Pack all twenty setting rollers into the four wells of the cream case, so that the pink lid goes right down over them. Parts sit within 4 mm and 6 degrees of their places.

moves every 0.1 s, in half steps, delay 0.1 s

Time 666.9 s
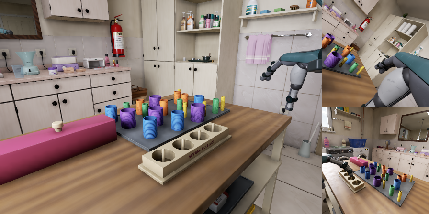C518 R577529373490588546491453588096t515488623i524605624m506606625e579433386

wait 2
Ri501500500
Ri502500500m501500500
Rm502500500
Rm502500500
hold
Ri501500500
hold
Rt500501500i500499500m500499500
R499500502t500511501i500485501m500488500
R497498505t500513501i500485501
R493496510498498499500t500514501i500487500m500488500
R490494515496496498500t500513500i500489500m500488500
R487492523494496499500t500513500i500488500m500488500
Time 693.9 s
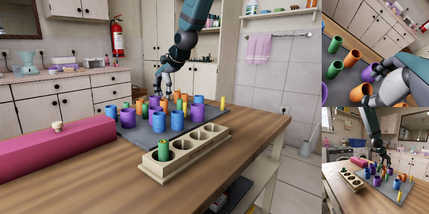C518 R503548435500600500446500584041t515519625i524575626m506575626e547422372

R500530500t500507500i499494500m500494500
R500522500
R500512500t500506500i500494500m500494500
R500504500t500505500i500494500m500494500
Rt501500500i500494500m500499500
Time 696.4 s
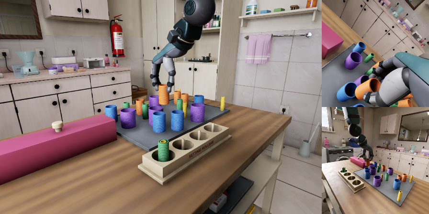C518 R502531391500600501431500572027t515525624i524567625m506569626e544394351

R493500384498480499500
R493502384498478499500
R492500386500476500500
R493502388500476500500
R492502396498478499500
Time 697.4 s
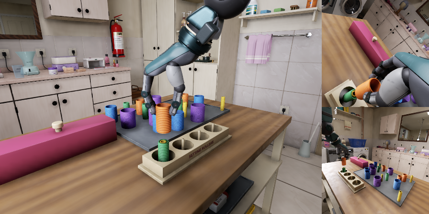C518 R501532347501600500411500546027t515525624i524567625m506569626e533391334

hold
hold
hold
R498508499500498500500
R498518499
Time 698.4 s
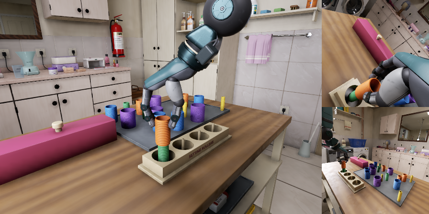C518 R500540346500600501411500545027t515525624i524567625m506569626e528399336

R500546500
R500552500
R501548498
R501536498
R500524500t500507499i500497499m500496499
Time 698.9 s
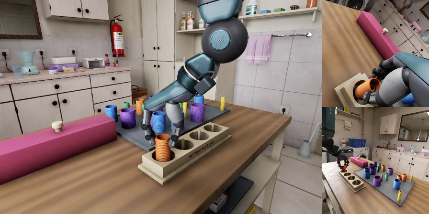C518 R500552346500600500411500545027t515525624i524567625m506569626e522411339

R500512500t500502500i500499500m500499500
R500506500t500499500i500501500m500501500
Rt500497500i500504500m500503500
Rt500495500i500505500m500505500
Rt500494500i500508500m500507500
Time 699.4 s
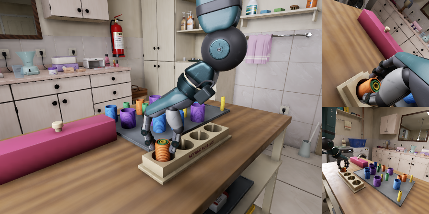C518 R500553346500600500411500545034t515522625i524570625m506572626e521413339

Rt500496500i500505500m500504500
hold
hold
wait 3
R500486500
R502470501t500495500i500505500m500504500
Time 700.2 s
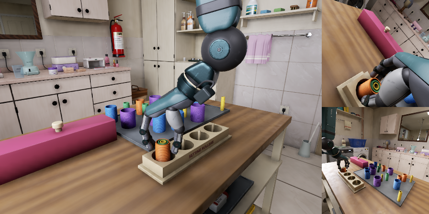C518 R500552346500600501411500545042t515518625i524575625m506576626e522412339

R504450506500502500500
R506440520500504500500
R512450550500514500500
R520470583500522500500
R525488605500528500500
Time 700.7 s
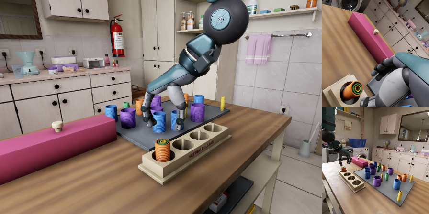C518 R502541353500600501414500551051t514514625i524580625m507580626e528401339

R530496614500530500500
R531498617500528500500
R532500615500526500500
R532500615500526500500
R532502610500524500500
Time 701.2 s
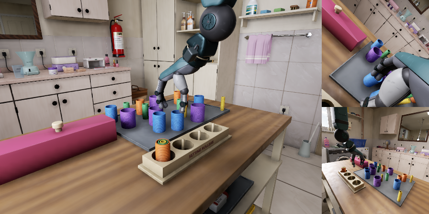C518 R509540384500600500431500573051t514513625i524580625m507580626e541401355

R527510593500518500500
R521516568500512500500
R513516537502506501500
R506510516502502501500
R505506504
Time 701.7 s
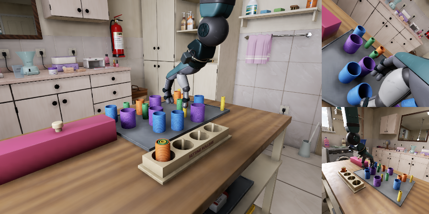C518 R513543398500600500439500579051t514513625i524580625m507580626e545404362

hold
hold
hold
R500508500
R501518498
R501528498
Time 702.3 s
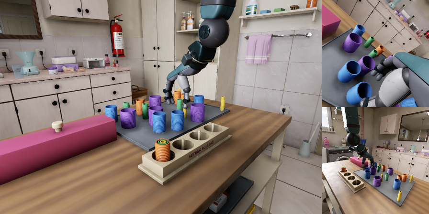C518 R513545398500600500439500579051t514513625i524580625m507580626e545407363

R499532497
R500534500
R500530500t501507500i500495500m500494500
R500520500
R500512500i500495500m500494500
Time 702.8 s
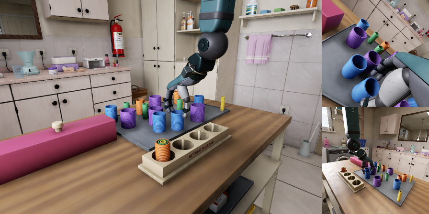C518 R513553398500600500439500579046t515517625i524578625m507577626e543413366

Rt500505500i500495500m500494500
Rt500499500i500495500m500499500
Ri500495500m500500499
Rt500502500i500499500m500497499
Rt500507499i500499500m500495499
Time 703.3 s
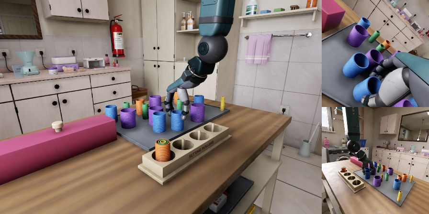C518 R513553398500600500439500579040t515518625i524571626m507574626e543414366

Rt500509498
R500498500t500508499i499498499
R500490500i499497499m500495499
R500476500
R500454500
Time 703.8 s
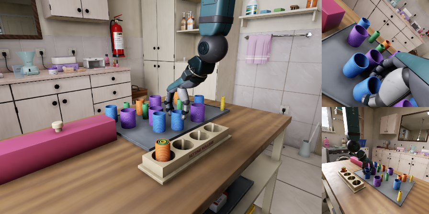C518 R513552398500600500439500579037t515520625i524571625m507573626e543412365

R500436496
R496424480500496500500t501508499
R489424462500492500500
R484438437498488499500
R478456416498482499500t500509498i500497499m500494498
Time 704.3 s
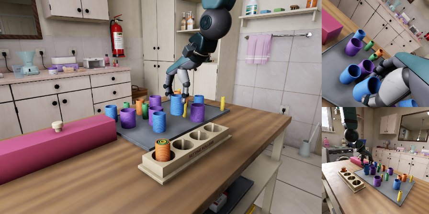C518 R512535393500600501436499577037t516520625i524571625m507573626e547396356

R474476401500478500500
R471490393500476500500
R469498388498474499500
R467500387498472499500
R467502391500472500500
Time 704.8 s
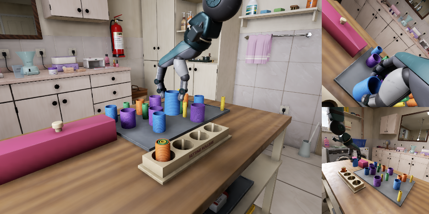C518 R506531367500600501422500562037t516520624i524571625m507572626e540390343

R470502399499474502500
R478506416497480501500
R483508439498484499500
R490510466
R494508484
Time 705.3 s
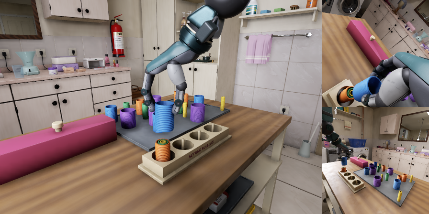C518 R501532347501600501411500546037t516520624i524571625m507572626e533391334

R496506494
hold
R498500499500500500500
hold
R500500500
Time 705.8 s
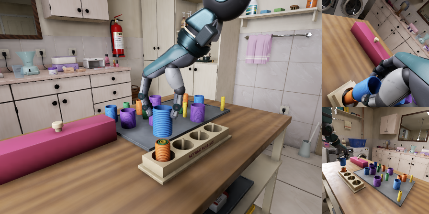C518 R500533346500600500411500546037t516520624i524571625m507572626e533392333

R501504498502498501500
R499510497503494499500
R499518497504492497500
R498522499505492498500
R498524499505492498500
R498522499
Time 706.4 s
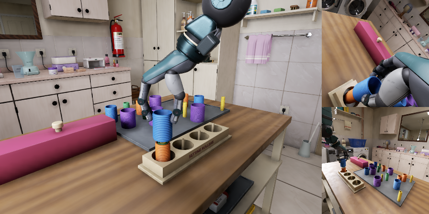C518 R500537346501600503409500541037t516520624i524571625m507572626e529396334

R500524500
R500526500
R502536501
R500544500
R502548501
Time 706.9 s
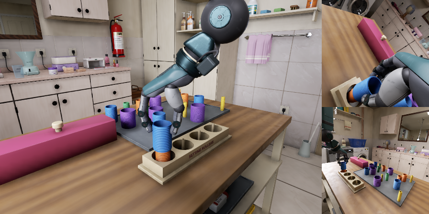C518 R500544346502600504408500540037t516520624i524571625m507572626e525405337

R500544500
R502532501
R500522500t500507499i500498500m500496498
Rt500502500i500499500m500498500
R500504500t500499500i500501500m500501500
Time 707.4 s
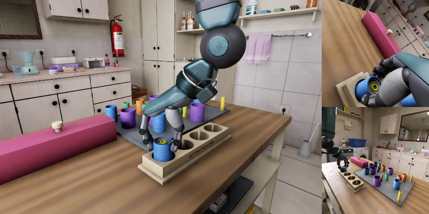C518 R500553346502600504408500540037t516520624i524571625m507573625e521412338

Rt500497500i500503500m500503500
Rt500495500i500505500m500505500
Rt500494500i500507500m500507500
Rt500497500m500505500
hold
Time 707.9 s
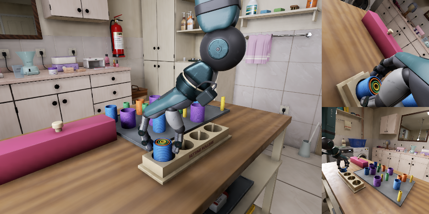C518 R500553346502600504408500540050t515514624i524578625m507579626e521413339

hold
hold
R500488500
R500472500t500496500i500505501m500504500
R499450506
R499438517500504500500
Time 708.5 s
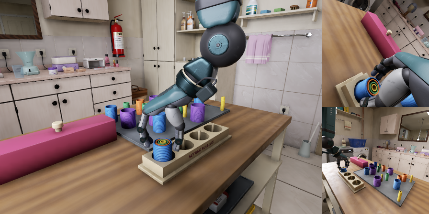C518 R500550346502600504408500540056t515512624i524582626m507582626e524407338

R496450549501510498500
R494470582503514499500t500499500
R492486605504516497500
R493496612504518497500
R494500615504518497500
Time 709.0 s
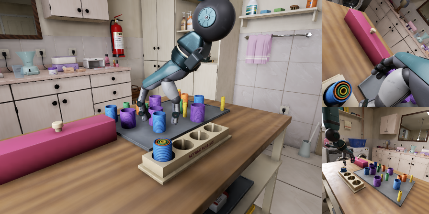C518 R498540363504600505413500549060t515509624i524584626m507584625e533400345

R494500615504516497500
R493498616505514498500
R493498616505512498500
R494500615505512498500
R495502608504510497500
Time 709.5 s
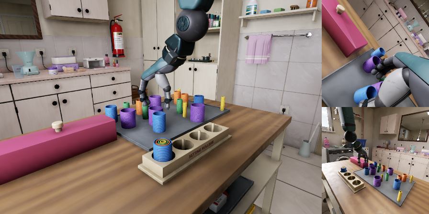C518 R496540390506600507419500559060t515509624i524584626m507584625e537403354

R496510587503508499500
R499516564503506499500
R501516536
R499510515
R501506503
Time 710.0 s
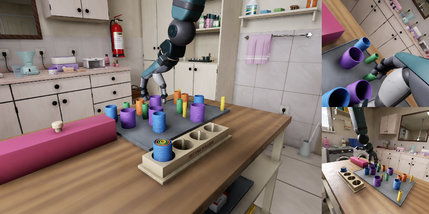C518 R495543409508599508423501564060t515509624i524584626m507584625e540411362

hold
hold
hold
R501508498
R501518498
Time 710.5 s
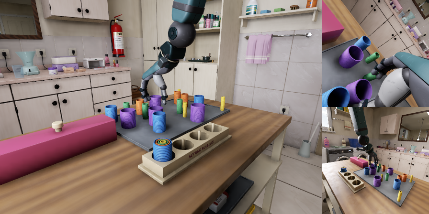C518 R495544410508599509423500564060t515509624i524584626m507584625e540411362

R503528499
R502532501
R500532500
R500530500t500505500i500496500m499495500
R500522500
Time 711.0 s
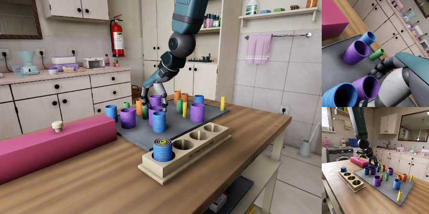C518 R495552409508599509423500564058t515510624i524584626m507583626e538418364

R500512500t500505500m500495500
R500504500t500504500i500495500m500495500
Rt500504500i500494500m500495500
Rt500499500i500494500m500499500
Rt500501500i499498499m500499499
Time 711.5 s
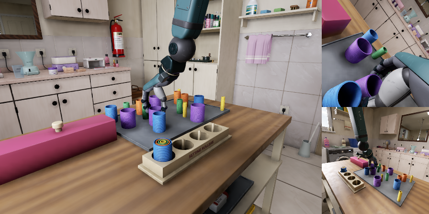C518 R495554410508599509423500564048t515514624i524577626m506577626e538419364

Rt500506499i499498499m500497499
Rt501510499i499497499m500496499
R500498500
R500490500i500496499m500496499
R500476500t500508499
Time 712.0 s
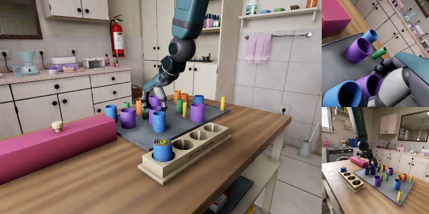C518 R495553409508599509423500564047t515515624i524577625m506577625e538419364

R500452500
R501432498i499496500
R501420494
R501420483500498500500
R504436451500494500500
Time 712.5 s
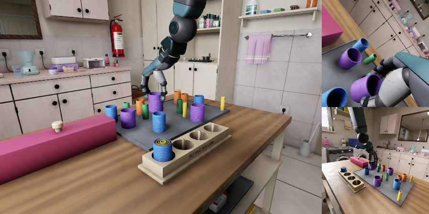C518 R495536408507599509423500564047t515515624i524577625m506577625e542404359

R506458418500488500500
R506480394500486500500
R507494388498484499500
R507500384498482499500
R507502384498480499500
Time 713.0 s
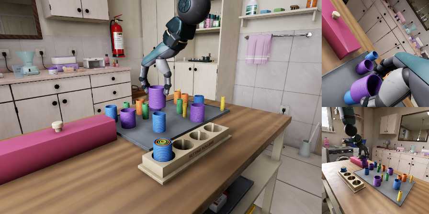C518 R498531383506599510416500553047t515515624i524577625m506577625e540394348

R506502381500478500500
R506502381500478500500
R506502385498478499500
R506502394498478499500
R504506413498482499500
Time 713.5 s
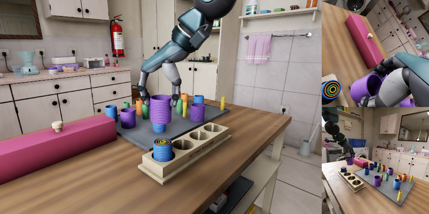C518 R500531354504599512407500536047t515515624i524577625m506577625e535391336

R501508436498486499500
R499510464
R499508484
R498506495499500502500
hold
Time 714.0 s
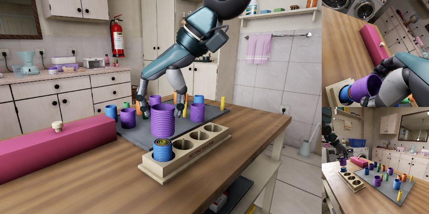C518 R500533346503599511405500530047t515515624i524577625m506577625e532392332

hold
hold
R498508499501498498500
R497518501499498497500
R497526501
R500528500
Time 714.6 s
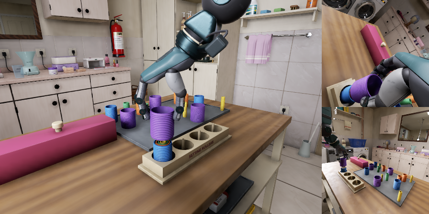C518 R500535346504599511404501529047t515515624i524577625m506577625e530395333

R500526500
R500526500500500500500
R502534501
R502544501
R502550501
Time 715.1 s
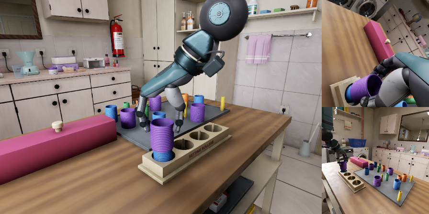C518 R500542346505599511404501529047t515515624i524577625m506577625e526401335

R502550501t499508500i500496500
R500538500
R498526499t500507500i500498500m500497500
R498514499t501503500i500501500m500499500
Rt502500500i500502500m500501500
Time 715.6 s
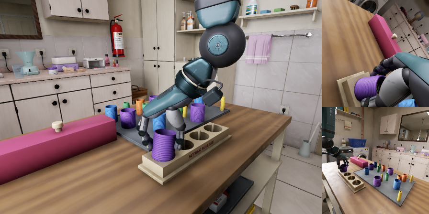C518 R500553346505599511404501529047t513514625i524575625m506577625e521412338

R500502500t502497500i500505500m500503500
Rt501496500i500506500m500505500
Rt501495500i500507500m500506500
Rt501498500i500505500
hold
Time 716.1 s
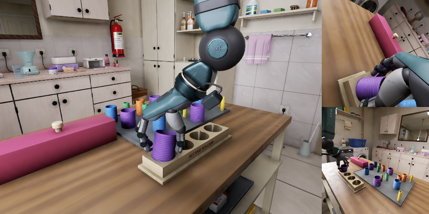C518 R500553346505599511404501529057t514510625i524581626m506582625e521412338

hold
hold
R499500502498502499500t500496500i500504500m500504500
R501498503496506500500
R503496504494512504500
R505494504491518505500
